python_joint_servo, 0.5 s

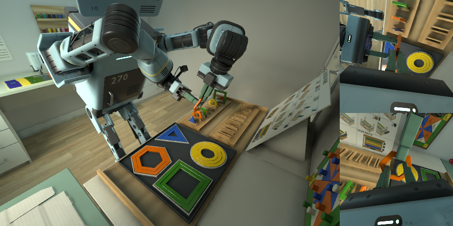R joints 141 -9 -123 115 -141 93 106, 505 50 955, 94 0 -35, 18 -86 48, 33. L joints 131 11 -99 66 121 -100 146, 525 50 989, -34 -1 -94, 94 0 -34, 6. Torso joints 385. Base. Camera 790 -460 1253, -56 65 -51, 76 65 -1
right.servo_j([2.465, -0.150, -2.147, 2.002, -2.460, 1.617, 1.843])
right.gripper.move(0.033)
left.servo_j([2.284, 0.188, -1.726, 1.155, 2.103, -1.747, 2.548])
left.gripper.move(0.006)
torso.move(0.385)
base.move(0.000, 0.000, 0.000)

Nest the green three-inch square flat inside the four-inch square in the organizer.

right.servo_j([2.458, -0.142, -2.149, 2.011, -2.460, 1.614, 1.845])
right.gripper.move(0.037)
left.servo_j([2.293, 0.186, -1.723, 1.143, 2.103, -1.762, 2.542])
left.gripper.move(0.020)
